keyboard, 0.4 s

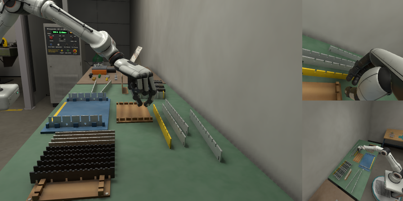R -26 255 910, 16 99 -6, 92 -17 -36, 13, tips 21 50 176, 33 84 178, 9 83 177, -14 57 94, -30 55 85. Base. Camera 344, 1 26 96, 100 -2 0

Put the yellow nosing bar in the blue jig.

> d17 f1 s15 q6 l1
